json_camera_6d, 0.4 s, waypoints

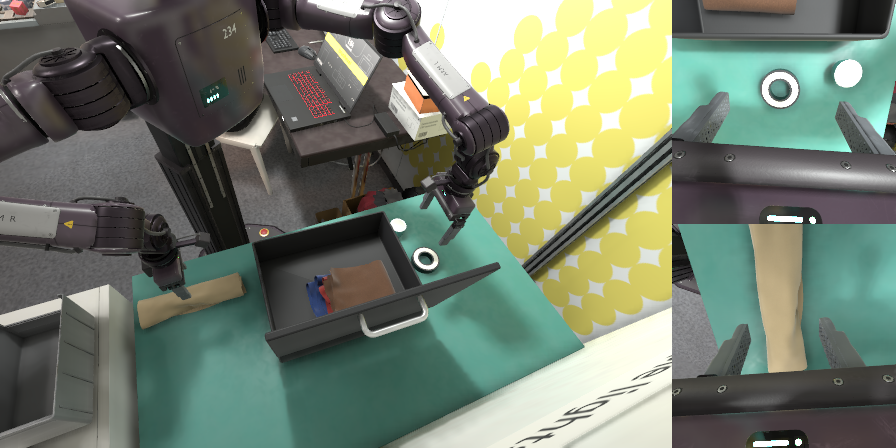R -360 133 773, -4 57 82, 38 77 -52, 68. L 246 -4 822, -18 63 76, -24 -77 59, 107. Base. Camera 848, 6 -58 -82
{"right": {"position": [-0.360, 0.133, 0.773], "rotation": [0.926, -0.287, 0.244, 0.375, 0.769, -0.517], "gripper": 0.068}, "left": {"position": [0.246, -0.004, 0.822], "rotation": [-0.952, 0.078, -0.295, -0.244, -0.773, 0.585], "gripper": 0.107}, "base": [0.000, 0.000, 0.000]}

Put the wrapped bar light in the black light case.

{"right": {"position": [-0.366, 0.137, 0.787], "rotation": [0.930, -0.267, 0.253, 0.364, 0.773, -0.520], "gripper": 0.068}, "left": {"position": [0.271, -0.012, 0.832], "rotation": [-0.917, 0.173, -0.358, -0.358, -0.752, 0.554], "gripper": 0.107}, "base": [0.000, 0.000, 0.000]}
